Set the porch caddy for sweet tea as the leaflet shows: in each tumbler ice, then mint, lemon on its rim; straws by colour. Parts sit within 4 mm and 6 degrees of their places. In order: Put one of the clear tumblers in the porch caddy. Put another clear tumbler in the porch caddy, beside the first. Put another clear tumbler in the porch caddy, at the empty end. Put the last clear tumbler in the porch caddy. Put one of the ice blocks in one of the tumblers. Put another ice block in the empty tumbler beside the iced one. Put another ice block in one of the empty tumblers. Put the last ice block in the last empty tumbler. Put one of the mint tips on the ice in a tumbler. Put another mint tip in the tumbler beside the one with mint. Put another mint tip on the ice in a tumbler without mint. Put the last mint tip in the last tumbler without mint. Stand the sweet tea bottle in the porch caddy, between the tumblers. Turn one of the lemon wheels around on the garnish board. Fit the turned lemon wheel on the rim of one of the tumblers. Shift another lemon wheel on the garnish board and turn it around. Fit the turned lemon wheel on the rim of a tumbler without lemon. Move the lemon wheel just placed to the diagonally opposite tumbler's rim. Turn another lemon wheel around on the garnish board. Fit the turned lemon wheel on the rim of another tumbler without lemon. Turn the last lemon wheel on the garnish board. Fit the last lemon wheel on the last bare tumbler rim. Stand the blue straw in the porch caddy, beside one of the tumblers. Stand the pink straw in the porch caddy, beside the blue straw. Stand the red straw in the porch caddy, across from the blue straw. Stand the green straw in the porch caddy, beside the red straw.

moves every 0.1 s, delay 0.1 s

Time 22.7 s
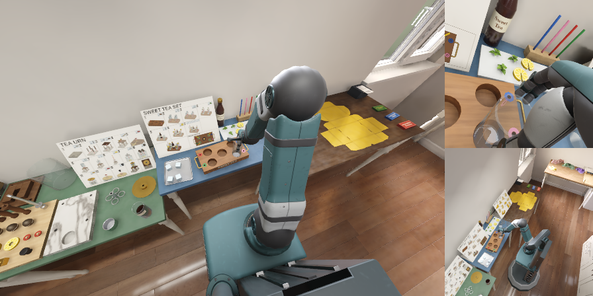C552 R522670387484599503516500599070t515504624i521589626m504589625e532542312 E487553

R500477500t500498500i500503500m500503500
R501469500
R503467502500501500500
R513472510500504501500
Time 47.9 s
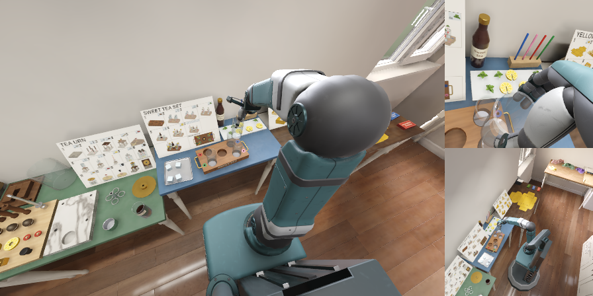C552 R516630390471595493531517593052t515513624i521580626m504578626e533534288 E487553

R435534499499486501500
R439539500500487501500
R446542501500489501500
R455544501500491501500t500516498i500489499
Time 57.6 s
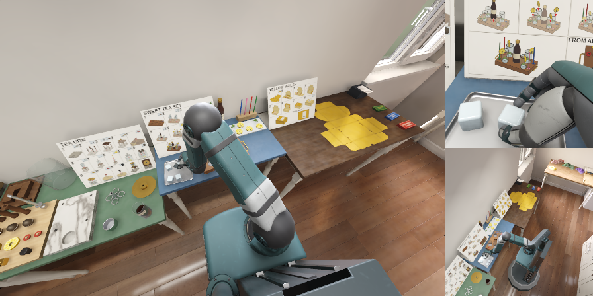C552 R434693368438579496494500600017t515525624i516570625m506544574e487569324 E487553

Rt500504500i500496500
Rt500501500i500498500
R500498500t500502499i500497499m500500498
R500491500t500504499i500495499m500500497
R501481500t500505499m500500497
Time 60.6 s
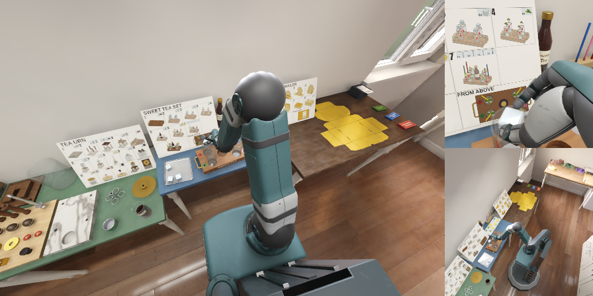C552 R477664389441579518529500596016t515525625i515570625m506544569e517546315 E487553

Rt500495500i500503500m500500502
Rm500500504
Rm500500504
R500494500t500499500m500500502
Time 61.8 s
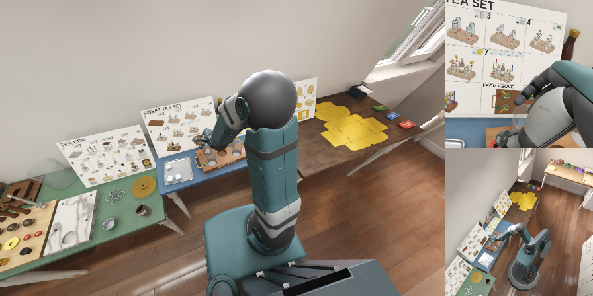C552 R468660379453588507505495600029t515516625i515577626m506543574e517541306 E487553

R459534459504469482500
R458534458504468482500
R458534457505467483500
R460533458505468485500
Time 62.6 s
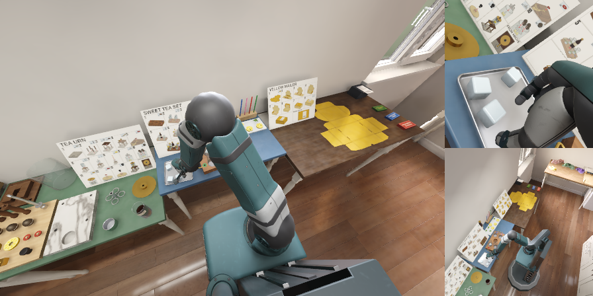C552 R441686348498600499427499568029t515516625i515577626m506543574e493552309 E487553

R493505492
R497501497500499500500
hold
hold
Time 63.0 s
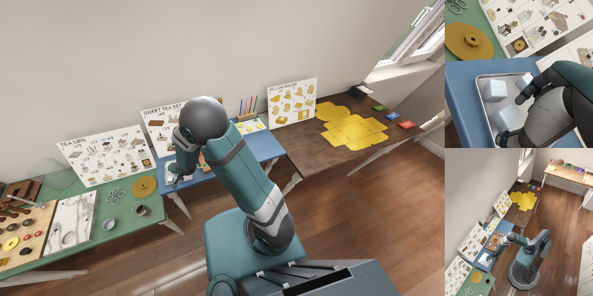C552 R438688345500600500422500563029t515516625i515577626m506543574e490554308 E487553

hold
R500490500499501501500
R501481501498504502500
R502483503496509505500
R502493505494514507500
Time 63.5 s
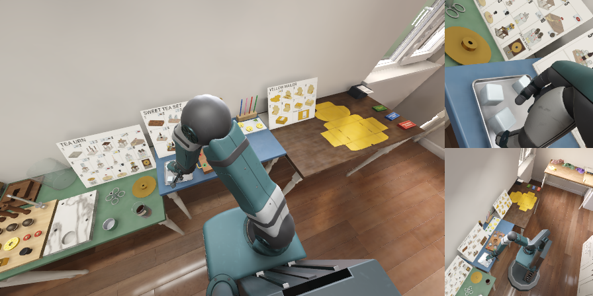C552 R438684345498600499424499565029t515516625i515577626m506543574e492552307 E487553

R502506508492519510500
R502514508491521511500
R502515507492518510500
R502511505494513507500
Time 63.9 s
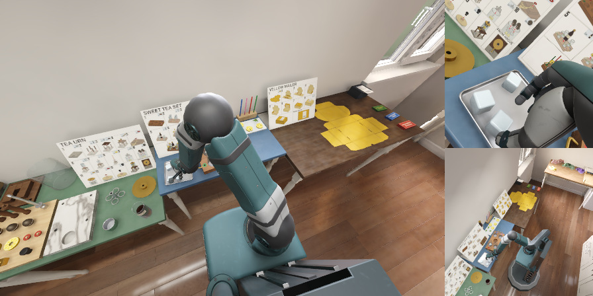C552 R438685347484598490443499582029t515516625i515577626m506543574e492553309 E487553

R502506502497507504500
R501502501
hold
hold
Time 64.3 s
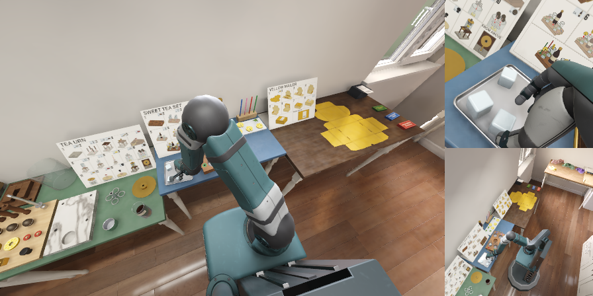C552 R438688349475596487453500588029t515516625i515577626m506543574e490556312 E487553

R500505500
R499510499500499500500
R498511498
R498510498500499500500t500506500i500495500
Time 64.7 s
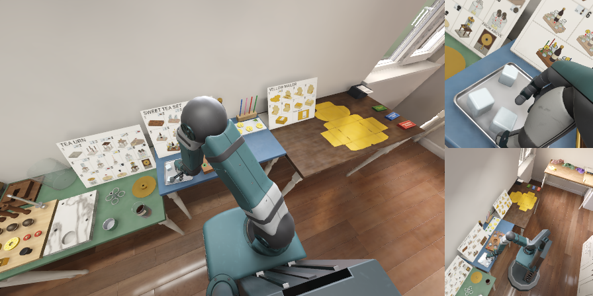C552 R438690348475596487453500588029t515516625i515577626m506543574e489557313 E487553

R499506499
Rt500506500i500495500
Rt500505500i500494500
Rt500504500
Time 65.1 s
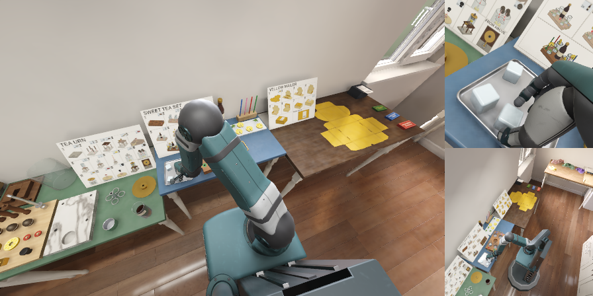C552 R438693348476596487452500588022t515522625i515573626m506543574e487559314 E487553

R500500500t500504500i500494500
Rt500505500i500494500
Rt500501500i500499500
Rt500504499i500496499m500500499
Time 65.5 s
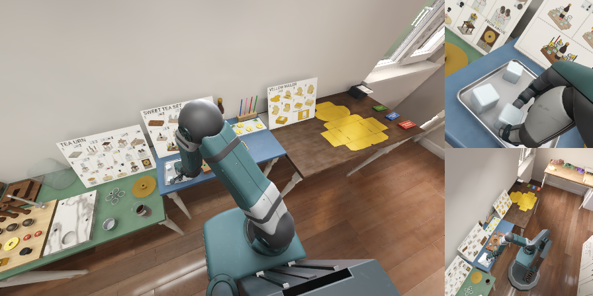C552 R438693348476596487452500588015t515525625i515568626m506543574e487559314 E487553

Rm500500497
R500498500t500506499i500493499
R500491500m500500497
R501481500m500500497
R504468501500501500500
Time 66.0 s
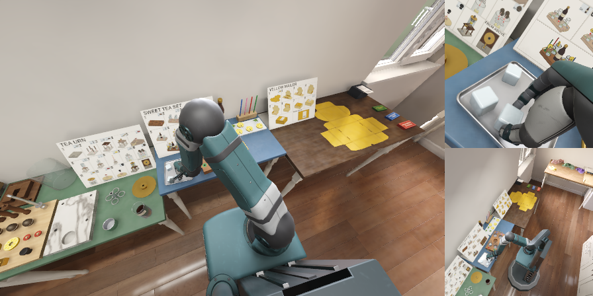C552 R438690348476596487452500588015t515526625i515567626m506544571e488558313 E487553

R508457504500502500500
R518451509500504500500
R530449514500507500500
R540451518500510500500
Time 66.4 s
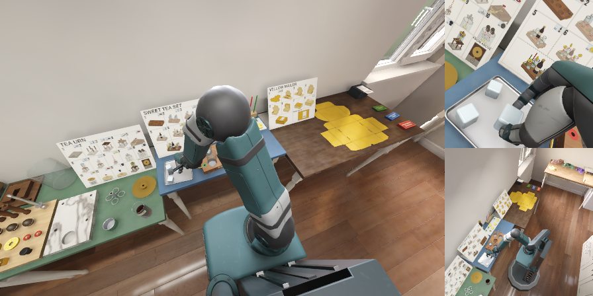C552 R443672351475596488456499590015t515526625i515567626m506544569e500547305 E487553

R546456521499512499500
R551466524499513499500
R556476527500515499500
R557490528500515499500
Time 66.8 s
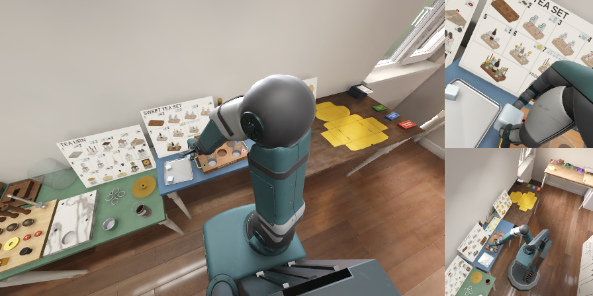C552 R462655360473596493473500596015t515526625i515567626m506544569e518537294 E487553

R553503526500515499500
R543510521500512499500
R532513515500509499500
R520514509
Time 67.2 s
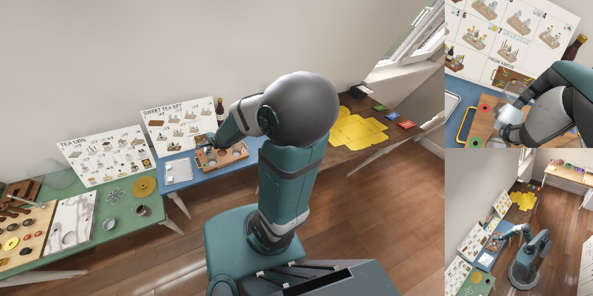C552 R481656368472596497492500600015t515526625i515567626m506544569e524536293 E487553

R510515505
R504515503501501500500
R502514501
R502510500
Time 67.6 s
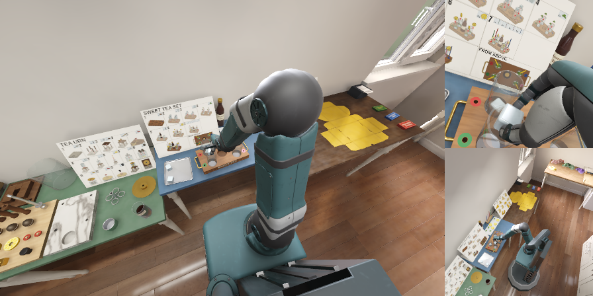C552 R485662370472596499495500600015t515526625i515567626m506544569e523538299 E487553

hold
hold
hold
R499500500
hold
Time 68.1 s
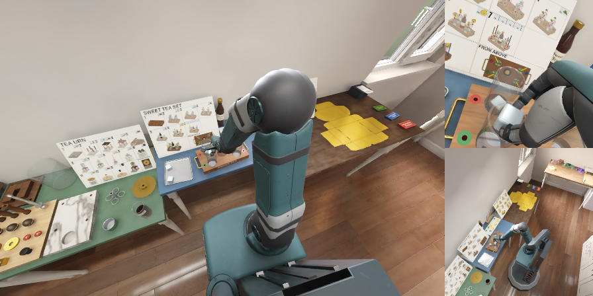C552 R485664370472596499495500600015t515526625i515567626m506544569e522538302 E487553

R499500500
R499499500
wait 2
Rt500504499i501496499
Rt500501500i500499500
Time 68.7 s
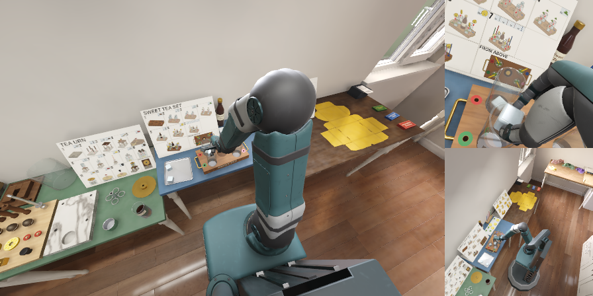C552 R484664370472596499495500600015t515526625i515567626m506544569e522538302 E487553

Rt500499500i500501500
Rt500497500i500503500
Rt500495500i500505500
Rt500494499i500508499m500500502
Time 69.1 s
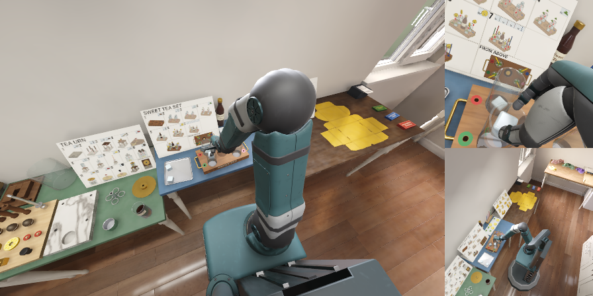C552 R484664370472596499495500600018t515524625i515569626m506544569e522538302 E487553

Rt500496499i500505499
Rt500499500m500500502
R500498500m500500504
R500489500i500499500
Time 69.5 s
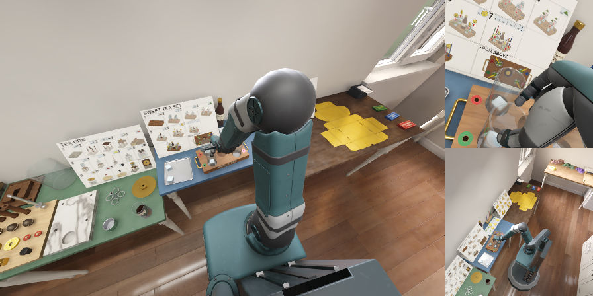C552 R484664370472596499495500600025t515519624i515575625m506543571e522538302 E487553

R499479500500499500500t500497500i500503500
R495477499500498499500
R488483498500496499500
R473496498500492499500
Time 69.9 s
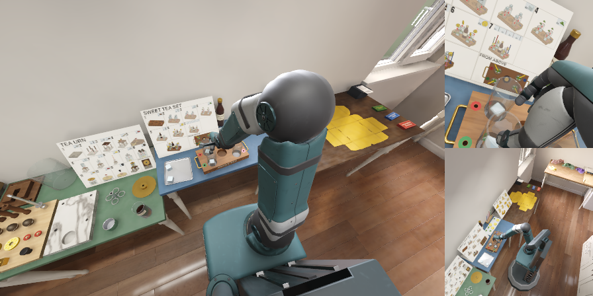C552 R483656370473596498493500600028t515517625i515577625m506543574e524536296 E487553

R460510497500489498500
R449522496500486498500
R443530495501484498500
R440534494501484498500
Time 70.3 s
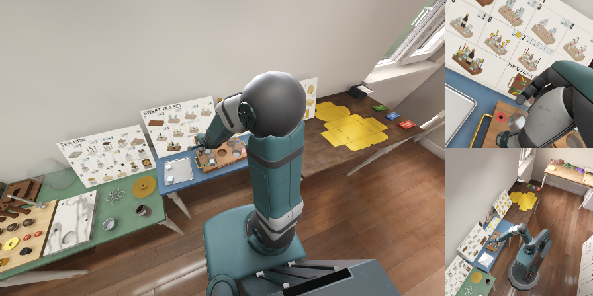C552 R466661369477597494475500597029t515516625i515577625m506543574e518539300 E487553

R438535493501485498500
R438535492501486498500
R440534492501486498500
R444532493502488499500
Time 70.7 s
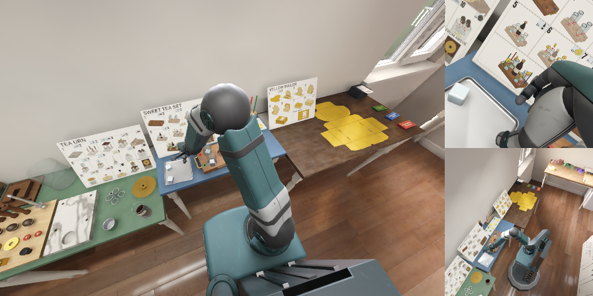C552 R441676367482598490455501589029t515516625i515577625m506543574e501549311 E487553

R450528494502489499500
R462522495501492499500
R474515496501495500500
R486507497
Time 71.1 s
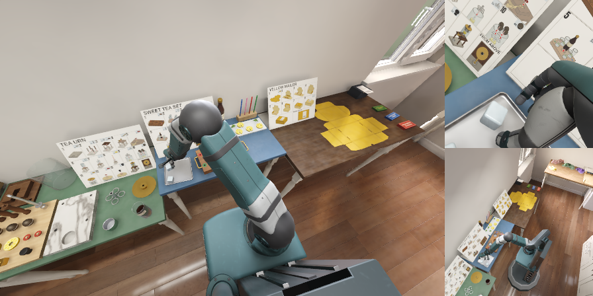C552 R423687365486599490443501582029t515516625i515577625m506543574e487561316 E487553

R495502499
R499500499500500500500
hold
hold
R499505500
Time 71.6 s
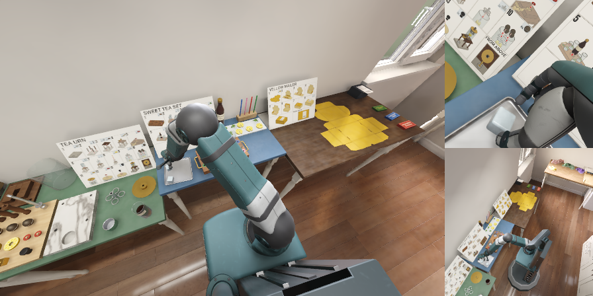C552 R420688364486599490441500581029t515516625i515577625m506543574e485564316 E487553

R498510499
R498512499
R498510499t500506500i500495500
R499506499
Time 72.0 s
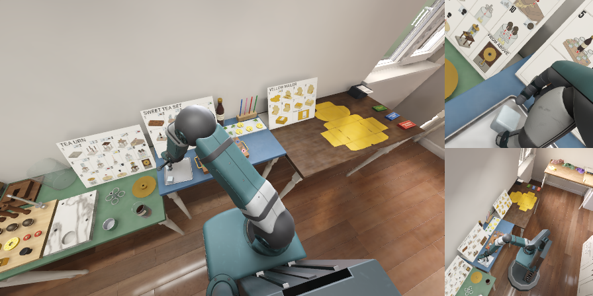C552 R420691364486598490441500581029t515516625i515577625m506543574e483566317 E487553

R500502500t500506500i500495500
Rt500505500i500495500
R500500500500500500500t500504500
Rt500504500i500495500
